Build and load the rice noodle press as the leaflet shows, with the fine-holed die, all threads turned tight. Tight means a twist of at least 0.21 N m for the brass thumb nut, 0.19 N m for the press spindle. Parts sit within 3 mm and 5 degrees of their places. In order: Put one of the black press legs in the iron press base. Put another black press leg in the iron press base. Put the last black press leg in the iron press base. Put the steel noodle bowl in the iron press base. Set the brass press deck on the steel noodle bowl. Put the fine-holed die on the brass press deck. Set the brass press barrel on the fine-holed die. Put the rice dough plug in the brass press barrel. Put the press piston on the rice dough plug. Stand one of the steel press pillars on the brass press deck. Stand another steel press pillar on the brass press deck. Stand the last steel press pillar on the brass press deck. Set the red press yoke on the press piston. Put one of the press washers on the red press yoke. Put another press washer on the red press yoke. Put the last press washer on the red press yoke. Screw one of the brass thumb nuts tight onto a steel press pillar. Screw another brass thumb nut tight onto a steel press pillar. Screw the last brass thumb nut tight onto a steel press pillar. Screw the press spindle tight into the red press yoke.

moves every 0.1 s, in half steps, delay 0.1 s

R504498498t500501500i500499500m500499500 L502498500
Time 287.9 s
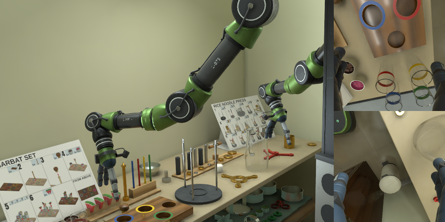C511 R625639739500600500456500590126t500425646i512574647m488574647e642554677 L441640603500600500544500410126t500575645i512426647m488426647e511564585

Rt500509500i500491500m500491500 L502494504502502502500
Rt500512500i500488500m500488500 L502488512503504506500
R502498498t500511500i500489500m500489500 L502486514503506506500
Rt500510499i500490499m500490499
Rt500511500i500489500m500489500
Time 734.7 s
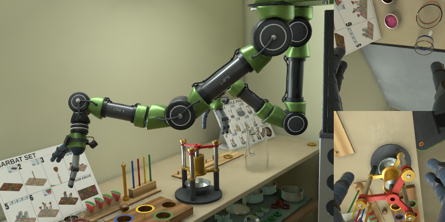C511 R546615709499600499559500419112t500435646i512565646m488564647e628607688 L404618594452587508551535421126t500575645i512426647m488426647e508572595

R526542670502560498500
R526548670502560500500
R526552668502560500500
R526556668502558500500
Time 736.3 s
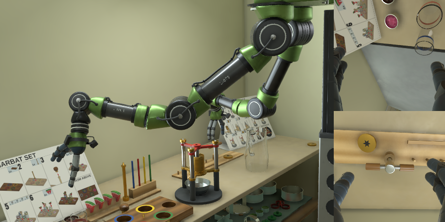C511 R559650805499600499441499420112t500435646i512565646m488564647e602596723 L404617594451587507551535421126t500575645i512426647m488426647e508572595

R502510500502502500500
hold
hold
hold
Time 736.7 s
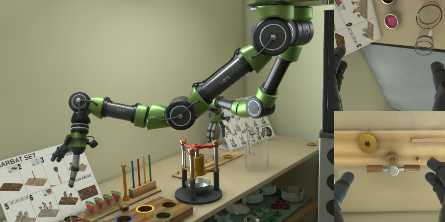C511 R559653806500600500438500421112t500435646i512565646m488564647e602596723 L404617594451587507551535421126t500575645i512426647m488426647e508572595

hold
hold
hold
R500496498
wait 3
R498512500
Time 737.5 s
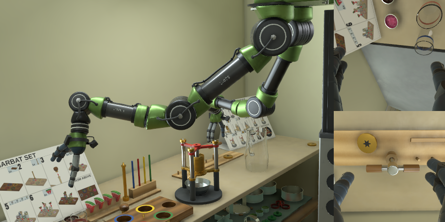C511 R559652806500600500438500421112t500435646i512565646m488564647e601596723 L404617594451587507551535421126t500575645i512426647m488426647e508572595

R494526499500498500500
R494540499
R496544499
R500540498
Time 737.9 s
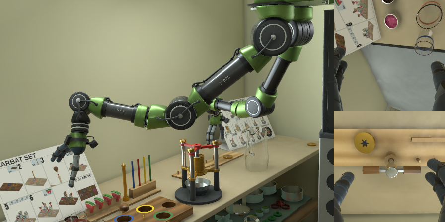C511 R558657806500600500439500421112t500435646i512565646m488564647e601595724 L404617594451587507551535421126t500575645i512426647m488426647e508572595

R502532498
R502520500
hold
hold
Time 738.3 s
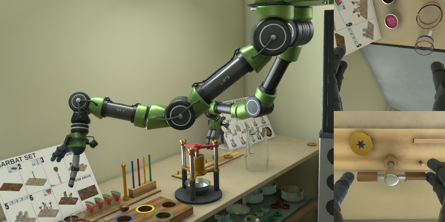C511 R557662806500600500439500421112t500435646i512565646m488564647e600595724 L404617594451587507551535421126t500575645i512426647m488426647e508572595

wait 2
Rt500507499i500491500m500491500
Rt500511499i500487500m500488500
Rt500511500i500488500m500488500
Rt500501501i500500501m500499501
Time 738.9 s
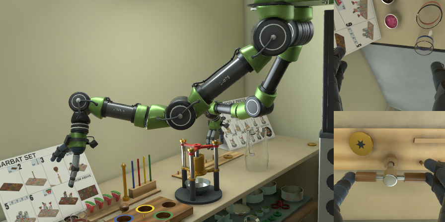C511 R557662806500600500439500421101t500440645i512557646m488558646e600595724 L404617594451587507551535421126t500575645i512426647m488426647e508572595

Rt500505501i500499501m500494501
Rt500511502i500495501m500490502
Rt500513502i500492501m500488502
Rt500514501i500491500m500485501
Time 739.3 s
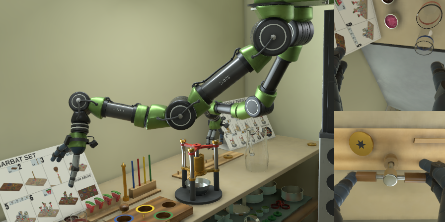C511 R557662806500600500439500421095t500443646i512551647m488559647e600595724 L404617594451587507551535421126t500575645i512426647m488426647e508572595

Rm500483501
hold
Rm500482501
hold
R502496498
R502484498
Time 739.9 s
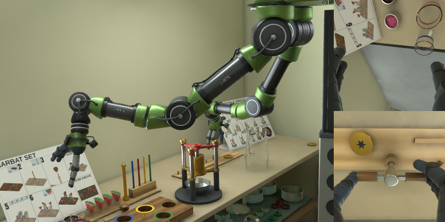C511 R557662806500600500439500421091t500444646i512544647m488560647e600595724 L404617594451587507551535421126t500575645i512426647m488426647e508572595

R502468498
R499446496500496500500
R499428490500490500500
R491418463500474500500
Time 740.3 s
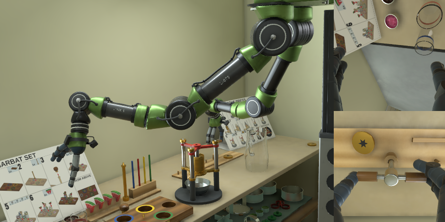C511 R557657806500600500440500420091t500444646i512544647m488559647e601595724 L404617594451587507551535421126t500575645i512426647m488426647e508572595

R481414432500456500500
R470414395500442500500
R463414370500436500500
R461418352498434500500
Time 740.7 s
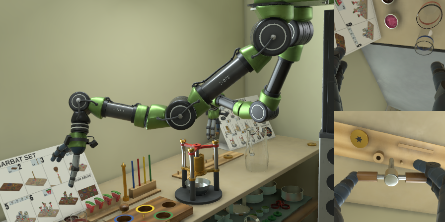C511 R554644794500600501460501408091t500444646i512544647m488560647e604599716 L404617594451587507551535421126t500575645i512426647m488426647e508572595

R458420346498434500500
R458424344498434500500
R456426344498436500500
R456428342498436500500
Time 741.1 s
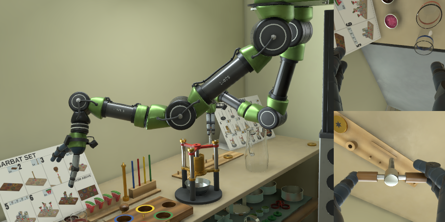C511 R547631770500600501497501400091t500444646i512544647m488560647e610604703 L404617594451587507551535421126t500575645i512426647m488426647e508572595

R456428342498436500500
R456430342498436500500
R458432342498438500500
R456432342498436500500
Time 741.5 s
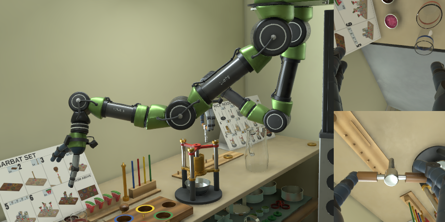C511 R539619744500600501532501405091t500444646i512544647m488560647e614605696 L404617594451587507551535421126t500575645i512426647m488426647e508572595

R455434340498436500500
R453434341498434500500
R453436339496434501500
R455442340496432501500
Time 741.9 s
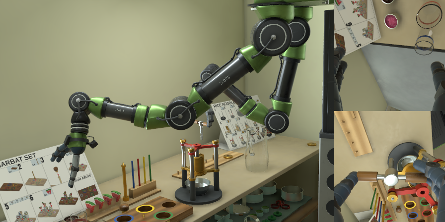C511 R532609718500600501564501423091t500444646i512544647m488560647e612605692 L404617594451587507551535421126t500575645i512426647m488426647e508572595

R458450346496432499500
R463464366498434500500
R470478391498442500500
R481500428498456500500
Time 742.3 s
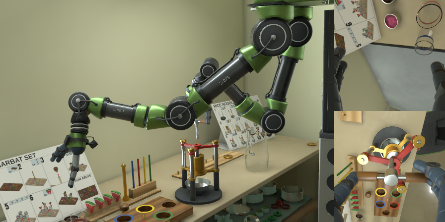C511 R525601694500600501588500452091t500444646i512544647m488560647e605604688 L404618594452587507551535421126t500575645i512426647m488426647e508572595

R489514459498472500500
R496516484498484500500
hold
hold
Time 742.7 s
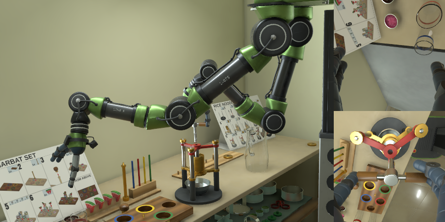C511 R522603687500600501594500467091t500444646i512544647m488560647e604604686 L404618594451587507551535421126t500575645i512426647m488426647e508572595

R504500499498500500500
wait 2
R504500503
R505502507500500502500
R507504511
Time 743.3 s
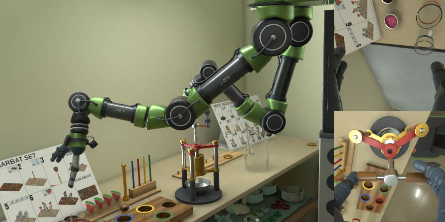C511 R522603687500600500595500468091t500444646i512544647m488560647e604604686 L404618594452587508551535421126t500575645i512426647m488426647e508572595

R508504513501500504500
R508502513
R508502513501500504500
R510504513502500504500
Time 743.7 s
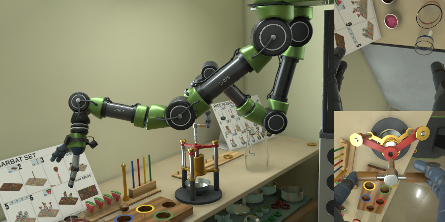C511 R523604689499600500595501468091t500444646i512544647m488560647e607604687 L404618594452587508551535421126t500575645i512426647m488426647e508572595

R509506511
R507508509
R505508505
R504510503
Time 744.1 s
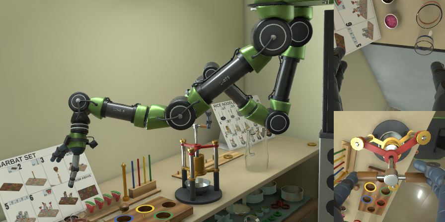C511 R524605690497600501595503468091t500444646i512544647m488560647e609605687 L404618594452587508551535421126t500575645i512426647m488426647e508572595

R502510502
R502510502
R504510499
R502498502
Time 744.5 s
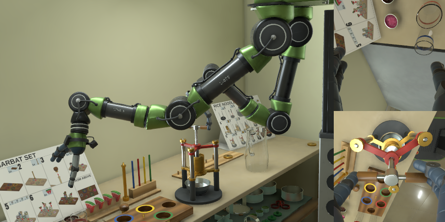C511 R524607691497600501595503468090t500445646i512544647m488560646e610605687 L404618594452587507551535421126t500575645i512426647m488426647e508572595

R504498499
hold
hold
hold
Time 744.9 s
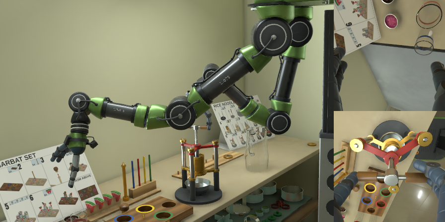C511 R524607691497600501595503468091t500445646i512544647m488560646e610605687 L404618594452587507551535421126t500575645i512426647m488426647e508572595

hold
R504498501500502500500
R504498501500516500500
R506498499500532500500
R506500499500546500500
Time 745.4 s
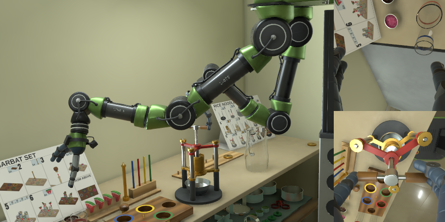C511 R524607691498600501594503466091t500445646i512544647m488560646e610605687 L404618594452587507551535421126t500575645i512426647m488426647e508572595

R506500499500550500500
R506500499500552500500
R506500499500548500500
R506500499500536500500
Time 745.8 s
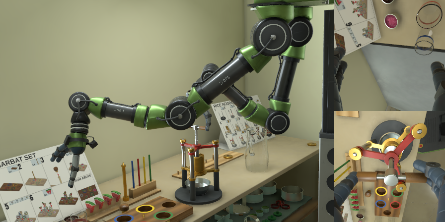C511 R524607691498600502582503443091t500444646i512544647m488560646e608605686 L404618594452587507551535421126t500575645i512426647m488426647e508572595

hold
hold
hold
hold
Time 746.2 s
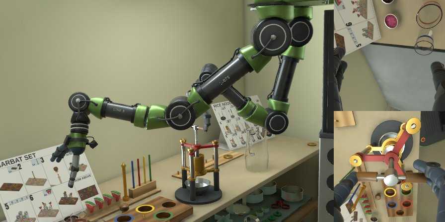C511 R525607691498600502572503431091t500444646i512544647m488559646e607604685 L404618594452587507551535421126t500575645i512426647m488426647e508572595

R504496501
R504492501
R504490499
R504498501
hold
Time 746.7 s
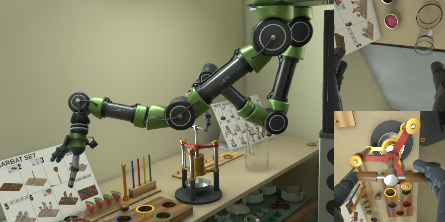C511 R525607691499600502572503430091t500444646i512544647m488559646e606604685 L404618594452587507551535421126t500575645i512426647m488426647e508572595

hold
hold
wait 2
Rt500511500m500483501
R504498499t500505500m500493501
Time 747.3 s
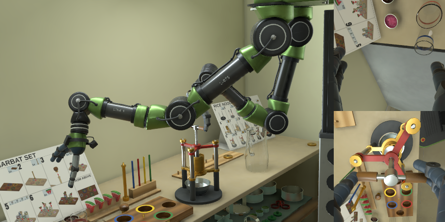C511 R525607691498600502572503431092t500443645i512544647m488560646e607604685 L404618594452587508551535421126t500575645i512426647m488426647e508572595

Rt500499500m500501500
Rt500498500i500502500m500502500
Rt500497500i500504500m500503500
Rt500497500i500505500m500504500
Rt500492500i500515500m500507500
R502500502i500516499m500504500
Rt500497500i500513499m500499500
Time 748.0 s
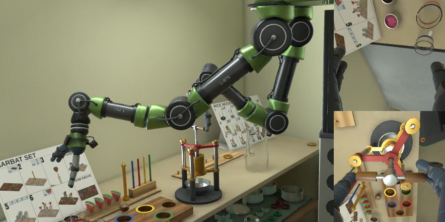C511 R525607691498600502572503431103t500438645i512551648m488565646e607604685 L404618594451587508551535421126t500575645i512426647m488426647e508572595

hold
Rt500501500
R508498503
R513500504498500500500
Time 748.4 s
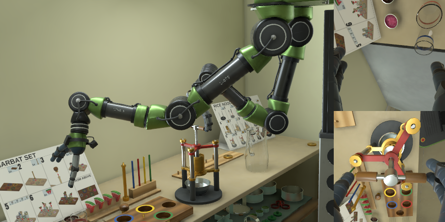C511 R525607691498600502572503431112t500435645i512563647m488564646e607604685 L404618594452587507551535421126t500575645i512426647m488426647e508572595

R524500511
R532500516
R548498516498500498500
R562498508
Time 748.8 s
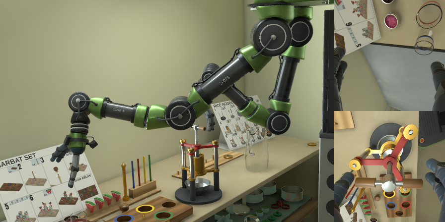C511 R528607692498600501572502431112t500435645i512563647m488564646e609605686 L404618594452587508551535421126t500575645i512426647m488426647e508572595

R576498494498500498500
R584498475
R583498453
R578498432
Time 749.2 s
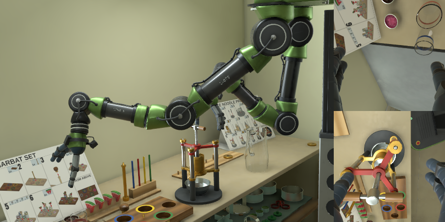C511 R540607691499600500572501431112t500435645i512563647m488564646e618606687 L404618594452587508551535421126t500575645i512426647m488426647e508572595

R555500408
R526500390
R480502388498500498500
R437500399
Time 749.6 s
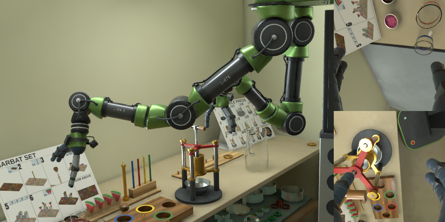C511 R548607676499600501572501431112t500435645i512563647m488564646e624607686 L404617594451587507551535421126t500575645i512426647m488426647e508572595

R403500438
R383500483
R390500536
R412500582
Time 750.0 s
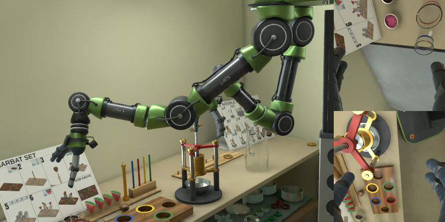C511 R532607666500600500572500430111t500436646i512563647m488564646e610605680 L404618594451587508551535422126t500575645i512426647m488426647e508572595

R458498612t500499500
R504500625
R556500608t500498500
R595500581
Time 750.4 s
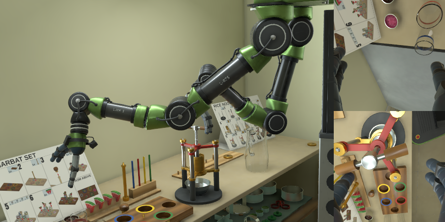C511 R525607683500600499572499431111t500436646i512563647m488564646e604604683 L404618594452587508551535421126t500575645i512426647m488426647e508572595

R619500531
R623502484
R603502436
R570502400t500501500
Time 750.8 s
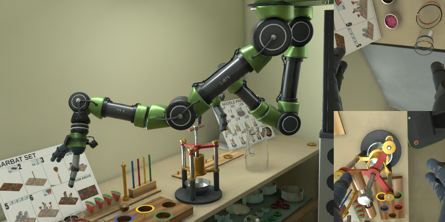C511 R543607688499600499572500431114t500433645i512563647m488564646e620606687 L404617594452587507551535421126t500575645i512426647m488426647e508572595

R520500385
R471502383t500502500
R424500411t500502500
R392500445t500502500
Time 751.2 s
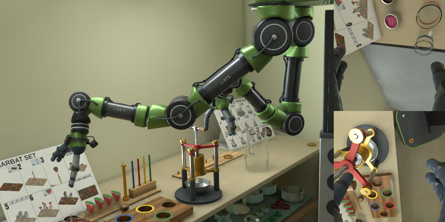C511 R545608670499600500572501431113t500434645i512563647m488564646e622607685 L404617594451587507551535421126t500575645i512426647m488426647e508572595

R383498499
R391500548
R425500592
R467500619
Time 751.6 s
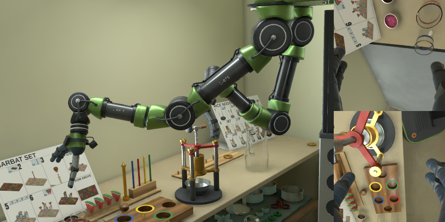C511 R527608670500600500572500431110t500437646i512563647m488564646e606604680 L404618594452587508551535422126t500575645i512426647m488426647e508572595

R519500621t500498500
R566500606
R603500565t500498500
R624500522
